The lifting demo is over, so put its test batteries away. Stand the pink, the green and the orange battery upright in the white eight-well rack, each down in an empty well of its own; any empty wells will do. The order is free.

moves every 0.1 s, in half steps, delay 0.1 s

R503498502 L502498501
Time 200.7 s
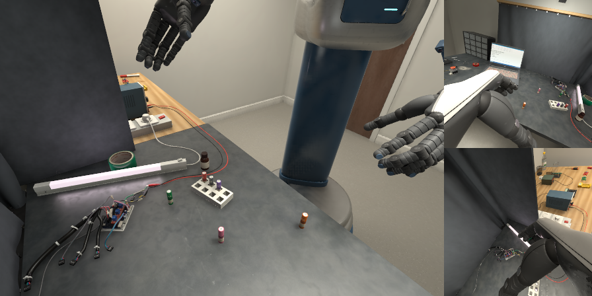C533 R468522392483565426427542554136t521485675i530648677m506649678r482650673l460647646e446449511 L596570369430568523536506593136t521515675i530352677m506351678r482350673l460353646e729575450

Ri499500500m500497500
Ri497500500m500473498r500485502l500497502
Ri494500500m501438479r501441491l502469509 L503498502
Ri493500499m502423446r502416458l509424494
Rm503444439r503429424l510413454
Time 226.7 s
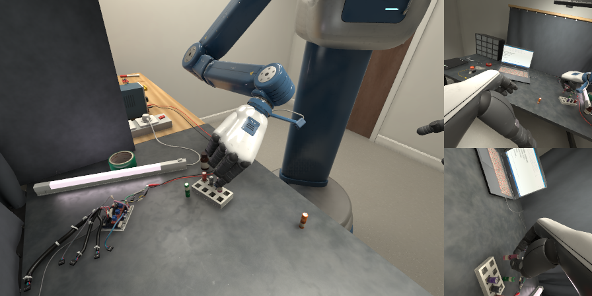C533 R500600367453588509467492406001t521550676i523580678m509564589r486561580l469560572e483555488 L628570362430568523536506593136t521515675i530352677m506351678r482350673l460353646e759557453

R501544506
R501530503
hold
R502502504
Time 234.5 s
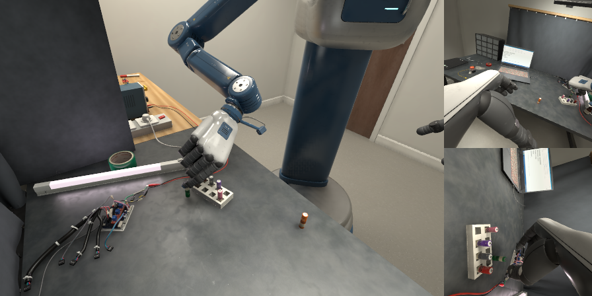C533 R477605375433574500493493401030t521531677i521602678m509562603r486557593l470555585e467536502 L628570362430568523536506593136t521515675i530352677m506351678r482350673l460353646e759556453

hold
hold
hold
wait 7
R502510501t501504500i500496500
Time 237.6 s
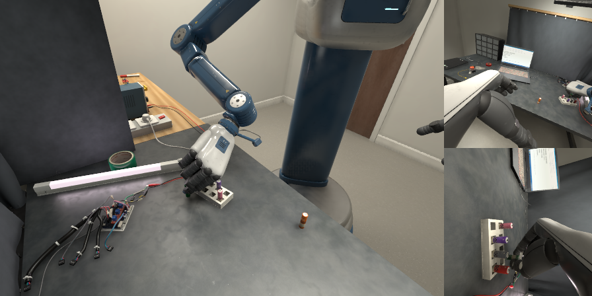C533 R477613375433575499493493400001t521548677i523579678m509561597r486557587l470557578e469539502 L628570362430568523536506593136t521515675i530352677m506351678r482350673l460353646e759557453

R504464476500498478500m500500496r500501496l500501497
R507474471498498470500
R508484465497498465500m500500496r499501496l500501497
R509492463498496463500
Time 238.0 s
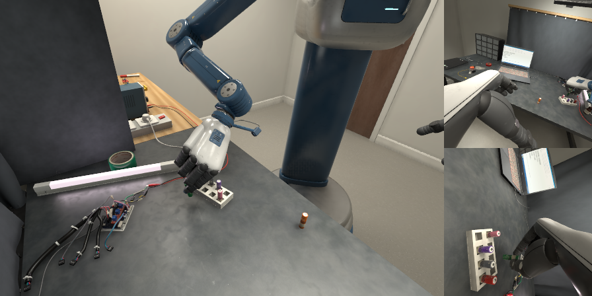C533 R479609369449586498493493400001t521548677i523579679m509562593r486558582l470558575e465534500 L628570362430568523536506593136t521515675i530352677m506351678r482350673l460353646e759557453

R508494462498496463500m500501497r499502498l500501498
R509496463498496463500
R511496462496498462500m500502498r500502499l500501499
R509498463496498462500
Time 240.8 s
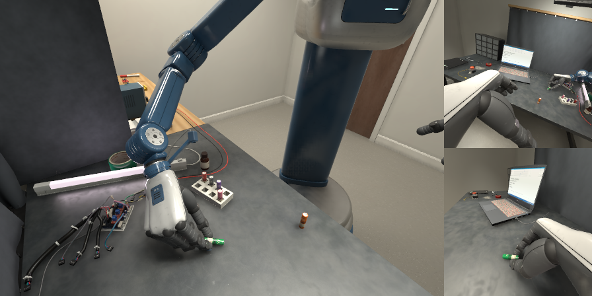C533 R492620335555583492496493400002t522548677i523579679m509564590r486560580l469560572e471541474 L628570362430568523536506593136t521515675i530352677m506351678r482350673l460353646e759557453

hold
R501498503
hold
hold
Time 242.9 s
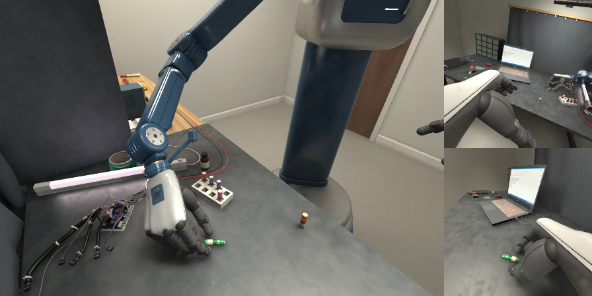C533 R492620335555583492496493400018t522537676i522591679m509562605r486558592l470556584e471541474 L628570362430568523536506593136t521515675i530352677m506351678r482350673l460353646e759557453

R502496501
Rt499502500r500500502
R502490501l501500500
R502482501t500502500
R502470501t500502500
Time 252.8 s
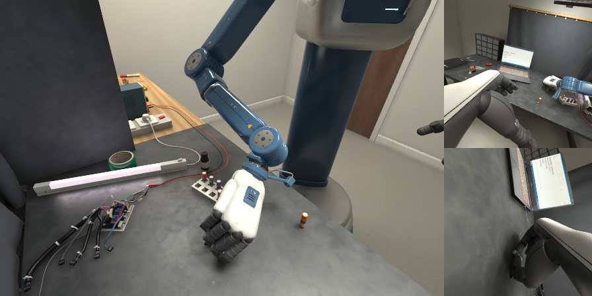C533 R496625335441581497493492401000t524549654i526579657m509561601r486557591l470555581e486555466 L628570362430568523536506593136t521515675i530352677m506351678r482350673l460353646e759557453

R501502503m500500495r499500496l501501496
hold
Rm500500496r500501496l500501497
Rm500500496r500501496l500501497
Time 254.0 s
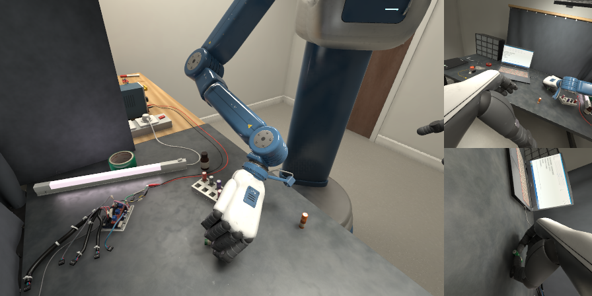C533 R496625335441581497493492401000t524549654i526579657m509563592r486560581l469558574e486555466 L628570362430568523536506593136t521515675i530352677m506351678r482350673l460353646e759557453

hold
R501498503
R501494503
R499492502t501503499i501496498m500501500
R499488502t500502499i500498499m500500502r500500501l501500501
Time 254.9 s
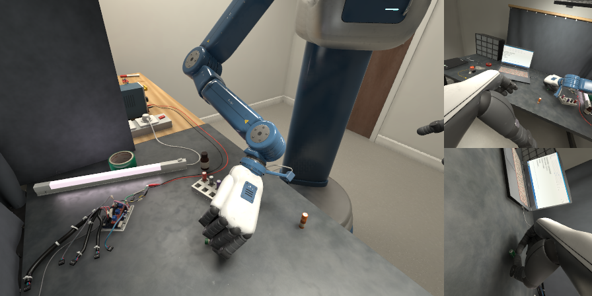C533 R496622335448586497492492401000t524552654i526576656m509562595r486559585l470557577e483553468 L628570362430568523536506593136t521515675i530352677m506351678r482350673l460353646e759557453

R491488506496502466500i500498500m500500501r500500501l500500501
R491490506497502465500t500502501i500499501m499500510r500498509l500498508
R495492504496500476500t500504501i500499501
Rt500504501
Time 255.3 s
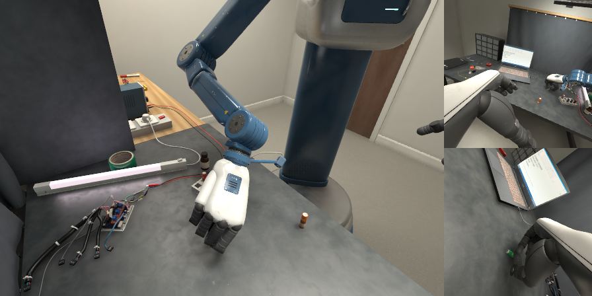C533 R496621336468595495489491401000t524554654i526575657m509561603r486557592l469555583e478549473 L628570362430568523536506593136t521515675i530352677m506351678r482350673l460353646e759557453

Rt500505500
Rt500505500
R502496501503498492500t500501500i500501500
R503492502507498481500t500492501i499509500
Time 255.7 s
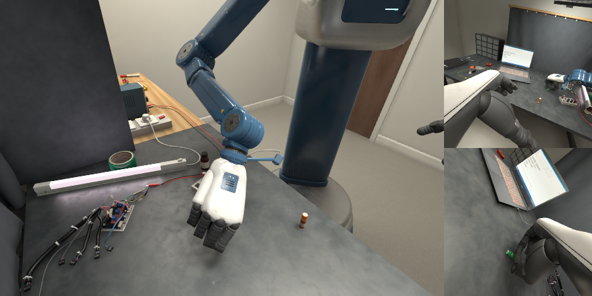C533 R496621336471595495490492401000t524558655i526576658m509562605r486557594l469555585e477548473 L628570362430568523536506593136t521515675i530352677m506351678r482350673l460353646e759557453

R503488499508498472500t500485500i498515499
R504488500511496469500t500484501i498515499
R504490500511496469500t500490500
R502488501511496469500
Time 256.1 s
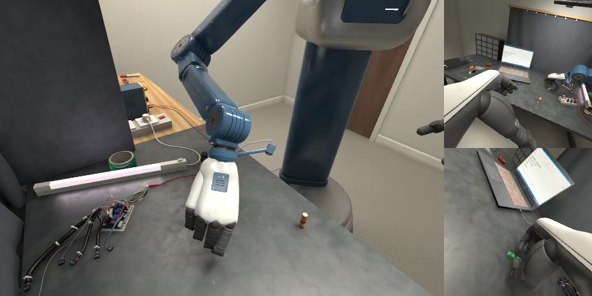C533 R498619336490600501492501400014t524541656i525592657m509562605r486557594l469555585e473543471 L628570362430568523536506593136t521515675i530352677m506351678r482350673l460353646e759557453

R502492501508482477500t500499499
R498492499503460488500
R499496502500446493500e467450477
R499496502499442494500e469448471
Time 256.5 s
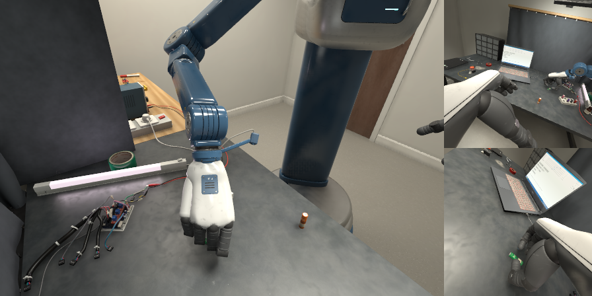C533 R499619336500600505517505402016t524540655i525593657m509562605r486557594l469555585e467535468 L628570362430568523536506593136t521515675i530352677m506351678r482350673l460353646e759557453

R499498502499442494500e473444461
R499498502500442496500e477444452
R496496502500444496500e488458449
R496496502500444496500
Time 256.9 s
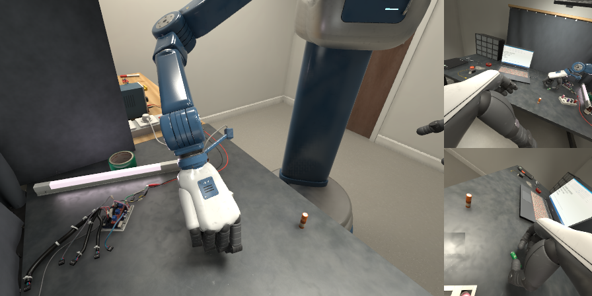C533 R499619336499600504556504418016t524540655i525593657m509562605r486557594l469555585e462524460 L628570362430568523536506593136t521515675i530352677m506351678r482350673l460353646e759557453

R499496502500440493500
R502498501502434494500
R503498499500430496500
R503498499502422497500
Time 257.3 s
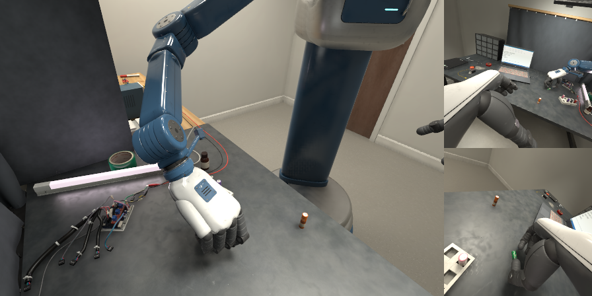C533 R499619336501600503588501452016t524540655i525593657m509562605r486557594l469555585e467526450 L628570362430568523536506593136t521515675i530352677m506351678r482350673l460353646e759557453

R502498501504412498500e559498386
R502496501505406496500
R503494499505402496500
R503496502504402498500
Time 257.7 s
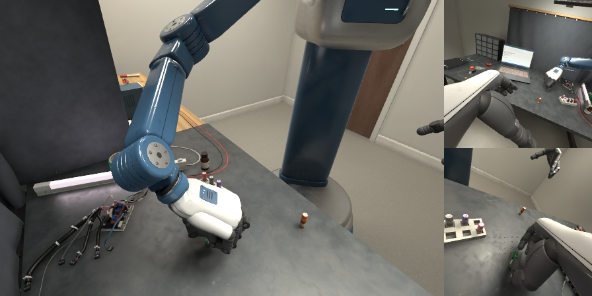C533 R498619336502600502599498517016t524540655i525593657m509562605r486557594l469555585e479525428 L628570362430568523536506593136t521515675i530352677m506351678r482350673l460353646e759557453

R504494500504402500500
R502494501504404500500
R502492501504402500500e586470403
R501494503504408500500e569474426
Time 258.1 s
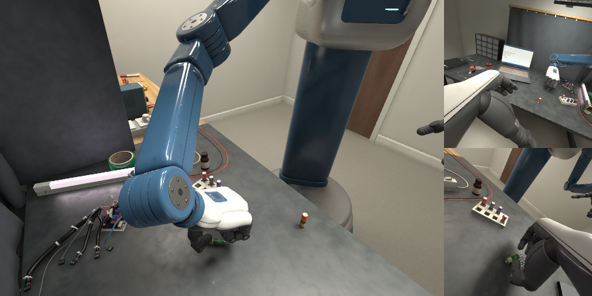C533 R499619336503600502564496577016t524540655i525593657m509562605r486557594l469555585e493521410 L628570362430568523536506593136t521515675i530352677m506351678r482350673l460353646e759556454

R500494500503420502500
R501496503503438502500
R501496503503456502500
R501496503503474502500
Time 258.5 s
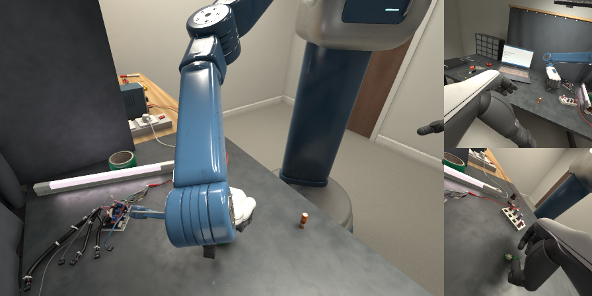C533 R499619336502600504522496597016t524540655i525593657m509562605r486557594l469555585e497519405 L628570362430568523536506593136t521515675i530352677m506351678r482350673l460353646e759557453

R501496503502488501500
R501498503
hold
hold
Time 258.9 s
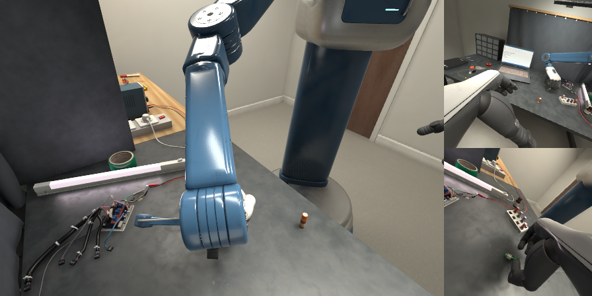C533 R499619336501600504517495598016t524540655i525593657m509562605r486557594l469555585e498518404 L628570362430568523536506593136t521515675i530352677m506351678r482350673l460353646e759557453

hold
R508506503500492500500
R515518503500484500500
R517526504499486502500
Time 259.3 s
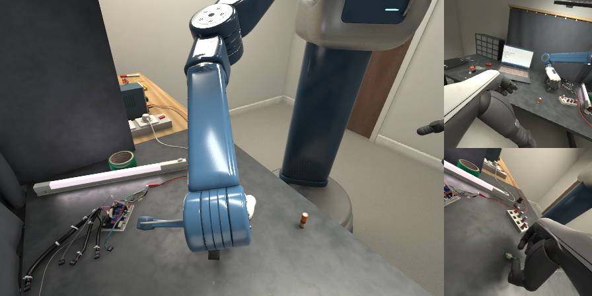C533 R500621336501600505511495599016t524540655i525593657m509562605r486557594l469555585e500519403 L628570362430568523536506593136t521515675i530352677m506351678r482350673l460353646e759557453

R512526503499492502500
R505520503
R502514504
R501506503
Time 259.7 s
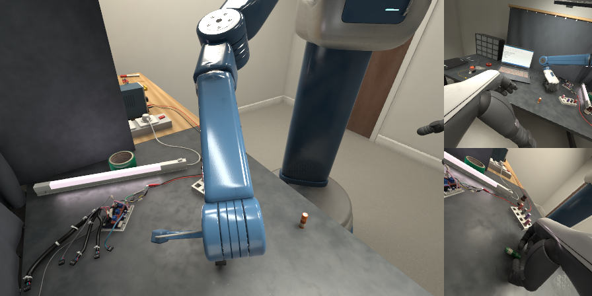C533 R502626336501600504508495600016t524540655i525593657m509562605r486557594l469555585e503521403 L628570362430568523536506593136t521515675i530352677m506351678r482350673l460353646e759557453

hold
hold
hold
R500498504
R500500504
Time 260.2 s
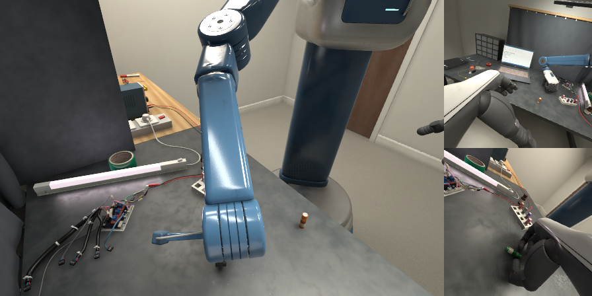C533 R502626336500600504508496600016t524540655i525593657m509562605r486557594l469555585e503522403 L628570362430568523536506593136t521515675i530352677m506351678r482350673l460353646e759557453

hold
R501500503
R501500503
R501502503
hold
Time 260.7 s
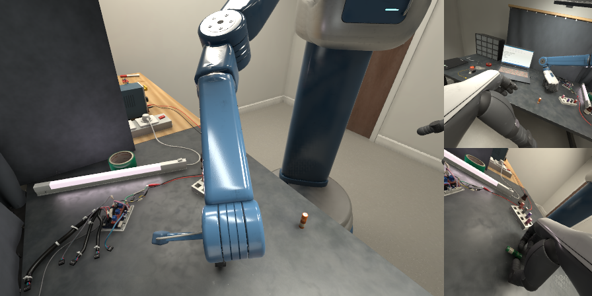C533 R502626336500600504508496600015t524541655i525593657m509562605r486557594l469555585e504522402 L628570362430568523536506593136t521515675i530352677m506351678r482350673l460353646e759557453

hold
Rt500502500i500498500
Rt500505500i500495500
hold
Ri500495500
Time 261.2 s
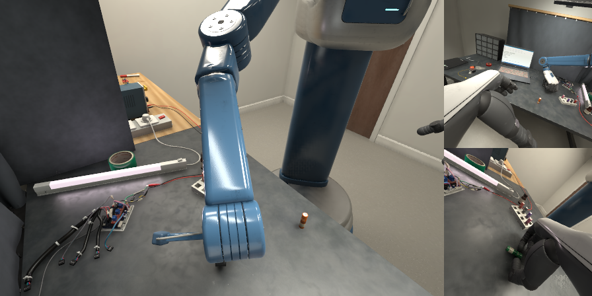C533 R502627336500600504508496600009t524545654i525589656m509562605r486557594l469555585e504522402 L628570362430568523536506593136t521515675i530352677m506351678r482350673l460353646e759557453

Ri501495500
Rt500501500i501495500
Rt500502500i501495500
Rt500503500i500495500
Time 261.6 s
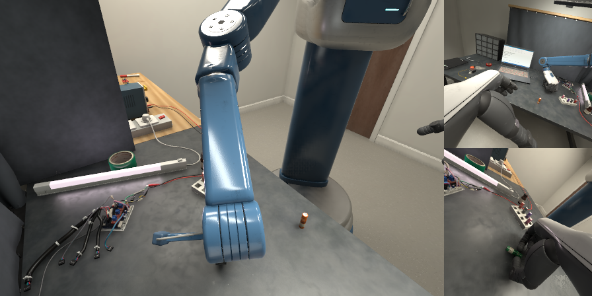C533 R502627336500600504508496600005t524547654i526584656m509562605r486557594l469555585e504522402 L628570362430568523536506593136t521515675i530352677m506351678r482350673l460353646e759557453

Rt500503501
Rt500503501i500496501
R500502504t500499500i500496500
R500502504t500500499i500499499r500500499l501500499
Rt500502498i500498498m500500496r500500496l501501496
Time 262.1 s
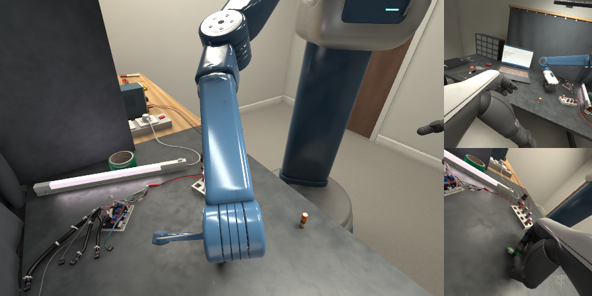C533 R502626336500600504508496600002t524548654i526580656m509562605r486557594l470555585e504522402 L628570362430568523536506593136t521515675i530352677m506351678r482350673l460353646e759557453

R499500502m500500495
Rt500504499i500497499r500500496l501501496
R501500503m500500495r500500496l501501496
Rm500500496r500500496
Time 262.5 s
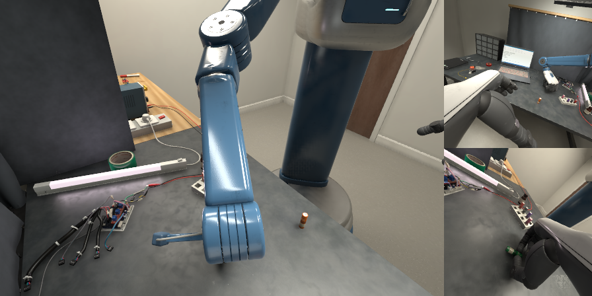C533 R502627336500600504508496600000t524550653i526580656m509562600r486557588l470557580e504522402 L628570362430568523536506593136t521515675i530352677m506351678r482350673l460353646e759557453

Rm500500496r500501496l500501497
Rm500500496r500501496l500501497
hold
Rm500501497r499501497l500501498
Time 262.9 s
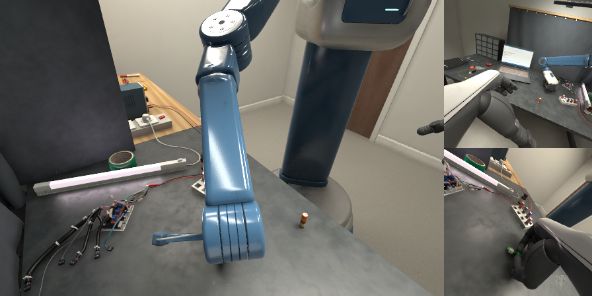C533 R502627336500600504508496600000t524550653i526580656m509562594r486558584l470558576e504522402 L628570362430568523536506593136t521515675i530352677m506351678r482350673l460353646e759557453

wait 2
Rt501503500m500501499r500502499
R500498504
R500494504
R500490504
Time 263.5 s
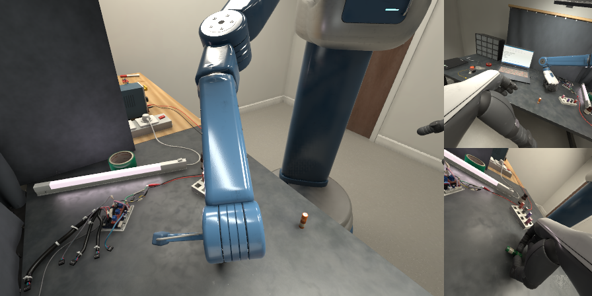C533 R502626336500600504508496600001t525550654i526580656m509564592r486560582l469559574e504522403 L628570362430568523536506593136t521515675i530352677m506351678r482350673l460353646e759557453

R501486503
R501482503500502500500
R503478502500512500500
R501476503500522500500
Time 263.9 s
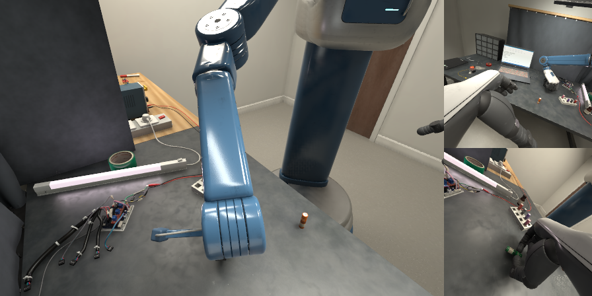C533 R502623336500600504511496599001t525550654i526580656m509564592r486560582l469559574e501521403 L628570362430568523536506593136t521515675i530352677m506351678r482350673l460353646e759557453

R502474504500532500500
R503474507501538498500
R506474509501538498500
R505474510500538500500
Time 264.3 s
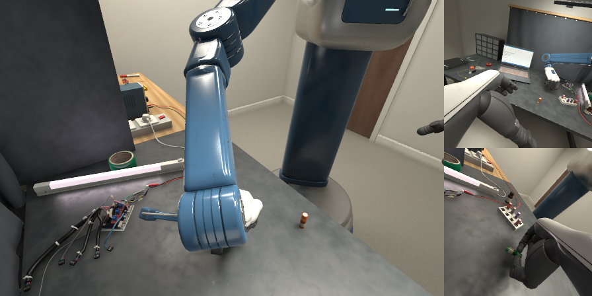C533 R502618337501600505536495593001t525550654i526580656m509564592r486560582l469559574e497521406 L628570362430568523536506593136t521515675i530352677m506351678r482350673l460353646e759557453

R507474512498540499500
R509476513499540497500
R510478514499540497500e469500530
R512478515499540497500
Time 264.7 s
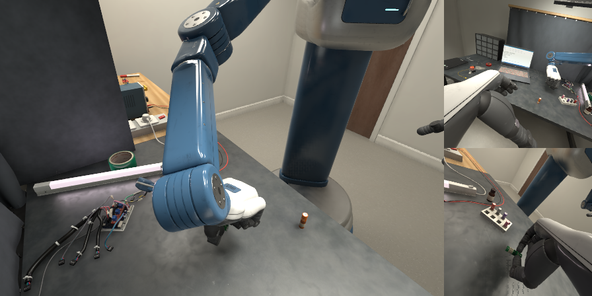C533 R504614339502600504561496579001t525550654i526580656m509564592r486560582l469559574e489521413 L628570362430568523536506593136t521515675i530352677m506351678r482350673l460353646e759557454

R511476516498540499500
R512478518499540497500
R513480520499540497500
R515482521498540496500
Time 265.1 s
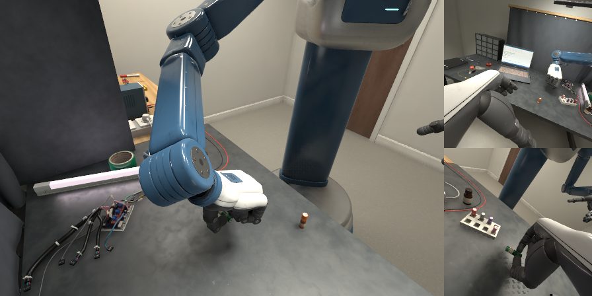C533 R507609342503600504581496558001t525550654i526580656m509564592r486560582l469559574e481522424 L628570362430567523536506593136t521515675i530352677m506351678r482350673l460353646e759557454

R515482521497540498500
R515482521498540496500e464502553
R516484522499540497500
R516486522499540497500
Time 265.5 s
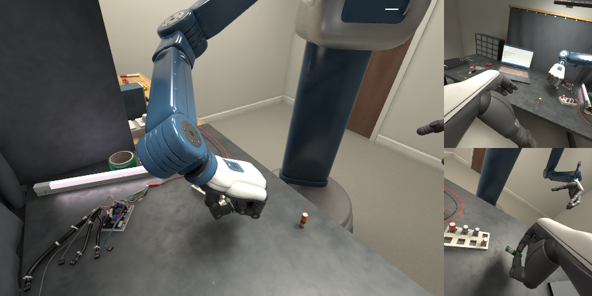C533 R510606346503600502595496532001t525550654i526580656m509564592r486560582l469559574e472523436 L628569362430568523536506593136t521515675i530352677m506351678r482350673l460353646e759556454

R518488524498540496500
R518486524497540498500
R517488525497538498500
R518488524497538498500
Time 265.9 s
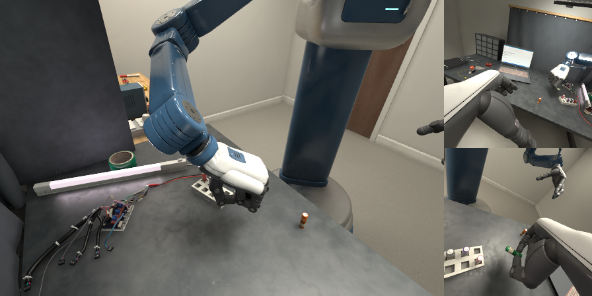C533 R513603350504600501600496504001t525550654i526580656m509564592r486560582l469559574e465523450 L628570362430568523536506593136t521515675i530352677m506351678r482350673l460353646e759556454

R519492526499540497500
R519492526498540499500e472488558
R519492526497540498500e472484558
R520492525494538498500
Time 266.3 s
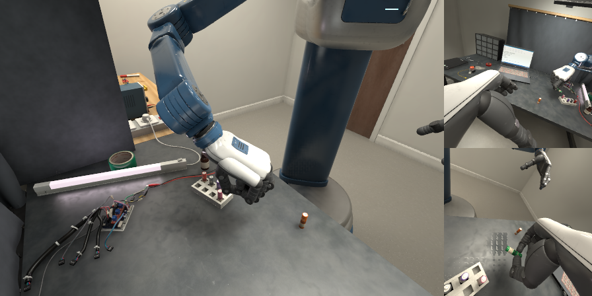C533 R517602355503600500597497475001t525550654i526580656m509564592r486560582l469559574e459520462 L628570362430568523536506593136t521515675i530352677m506351678r482350673l460353646e759557453

R519496526490538501500
R519498526485536505500
R519498526481534507500
R519496526479532510500
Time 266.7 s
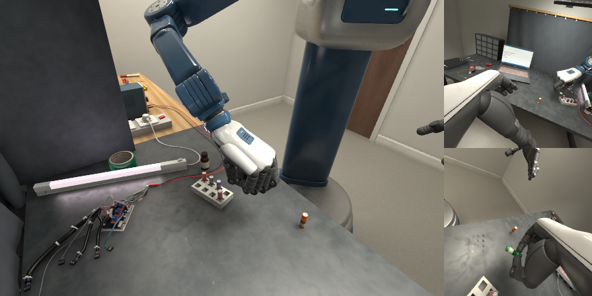C533 R520602359499600491587497450001t525550654i526580656m509564592r486560582l469559574e454516475 L628570362430568523536506593136t521515675i530352677m506351678r482350673l460353646e759557453

R520498525479528510500
R519500522479524510500
R519500519480522513500
R519500519481520514500
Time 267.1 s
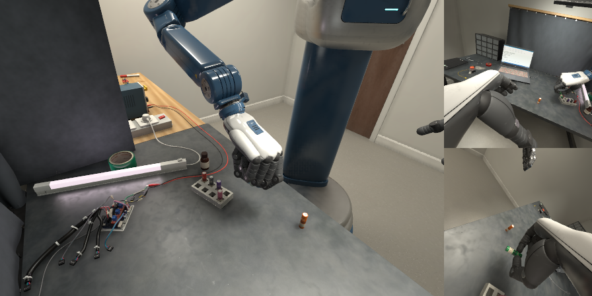C533 R523602363488597480575496434001t525550654i526580656m509564592r486560582l469559574e453514484 L628570362430568523536506593136t521515675i530352677m506351678r482350673l460353646e759557453

R519502519482520517500
R517504518481520519500t500504498i501496499
R517506518479520522500
R517506518479522525500
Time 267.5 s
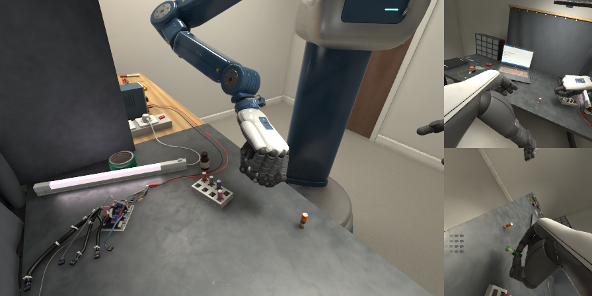C533 R525603366473592471565495424001t524550654i526580657m509564592r486560582l469559574e457523492 L628570362430568523536506593136t521515675i530352677m506351678r482350673l460353646e759557453

R517508518480522527500
R516508515479522532500
R516510515479520532500
R516512513480520535500
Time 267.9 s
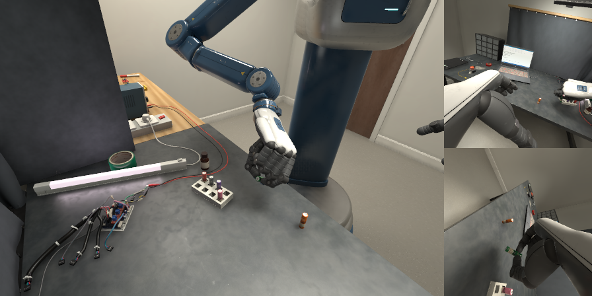C533 R526604368451580465553495415000t524550654i526580657m509564592r486560582l469559574e469540499 L628570362430568523536506593136t521515675i530352677m506351678r482350673l460353646e759557453

R512514510480518535500
R512514510482516536500e574572510
R511514509483516537500e572564506
R508516505483516537500e573562502
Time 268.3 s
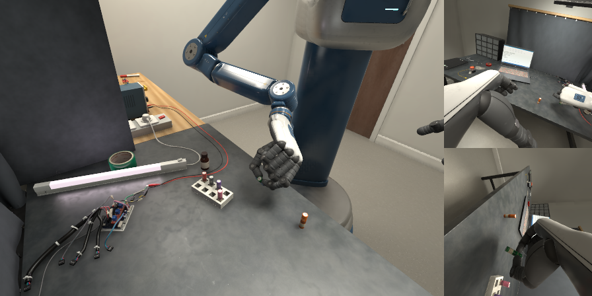C533 R527607370430561463543495410000t524550654i526580657m509564592r486560582l469559574e484554503 L628570362430568523536506593136t521515675i530352677m506351678r482350673l460353646e759557453

R508520505483514537500
R507520504485512538500
R507520504487512539500
R506522502487510539500
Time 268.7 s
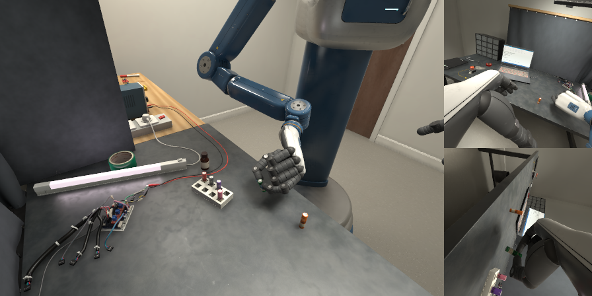C533 R526609371414537466535496406000t524550654i526580657m509564592r486560582l469559574e497565502 L628570362430568523536506593136t521515675i530352677m506351678r482350673l460353646e759557453

R506524502487508539500
R506520502487506535500
R505516503489504528500
R503510502494502517500
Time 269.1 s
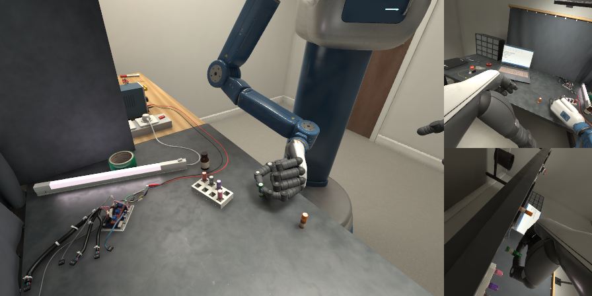C533 R527613371406512468531495405000t524550654i526580657m509564592r486560582l469559574e506570500 L628570362430568523536506593136t521515675i530352677m506351678r482350673l460353646e759557453

hold
R499500502502500501500
hold
hold
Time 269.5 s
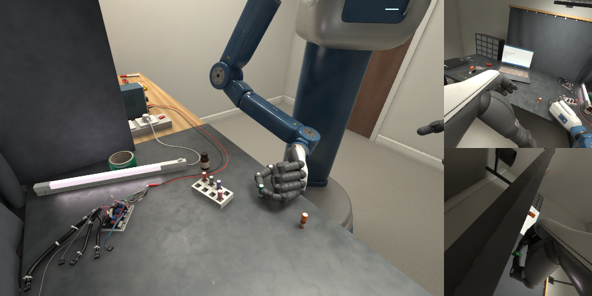C533 R527613371405509468531496405000t524550654i526580657m509564592r486560582l469559574e507571499 L628570362430568523536506593136t521515675i530352677m506351678r482350673l460353646e759557453

R499500502
R499504502
R499508502e498500492
R499506502
R499506502
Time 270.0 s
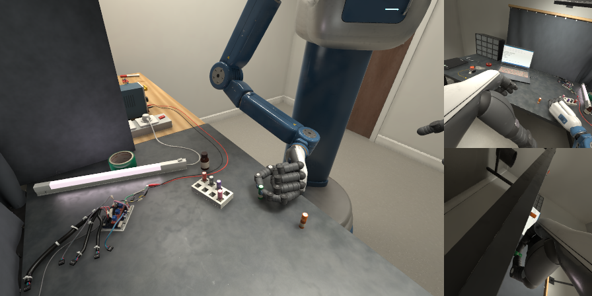C533 R527615371406509468531496405000t524550654i526580657m509564592r486560582l469559574e507571498 L628570362430568523536506593136t521515675i530352677m506351678r482350673l460353646e759557453

R501506503
R501504503
R499504502
R499504502
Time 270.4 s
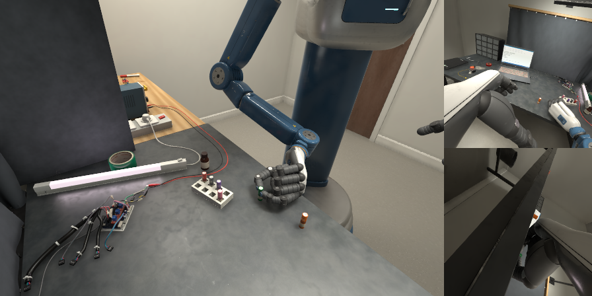C533 R527616371405509468531496405000t524550654i526580657m509564592r486560582l469559574e507571498 L628570362430568523536506593136t521515675i530352677m506351678r482350673l460353646e759557453

R499498502
hold
hold
hold
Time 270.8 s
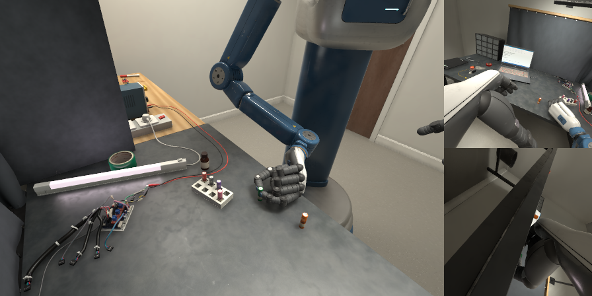C533 R527616371406509468531496405000t524550654i526580657m509564592r486560582l469559574e507571498 L628570362430568523536506593136t521515675i530352677m506351678r482350673l460353646e759557453

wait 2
Rt501503499
Rt501501499i500498499
Rt499500500i500501500
Rt500499500
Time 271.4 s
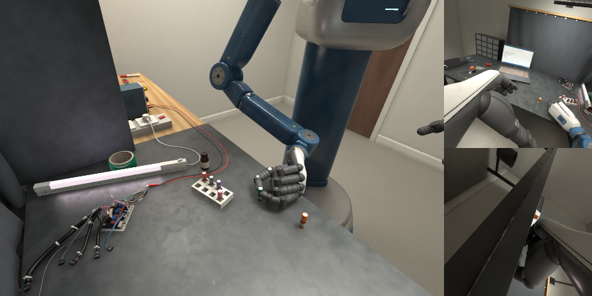C533 R527616371406509468531496405002t524549654i526581657m509564592r486560582l469559574e507571498 L628570362430568523536506593136t521515675i530352677m506351678r482350673l460353646e759557453

Ri500501500
Rt500499500i500501500
Rt500498500i500502500
Rt500494500i499506500m500500501r500500501l500500501
Rt500491500i499509499m500499507r500498506l500498505
